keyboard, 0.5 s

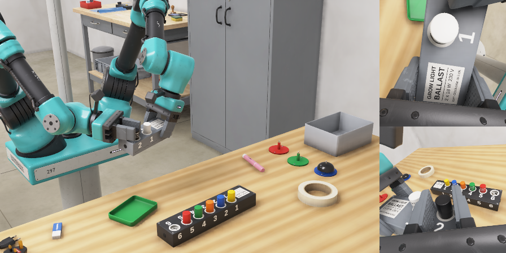R -167 498 1208, 95 11 -29, -30 11 -95, 28. L -111 531 1293, -36 91 -19, -76 -16 63, 60. Camera 732, -1 38 93, 100 3 0

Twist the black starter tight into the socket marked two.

R> a32 r19 w7 L> x10
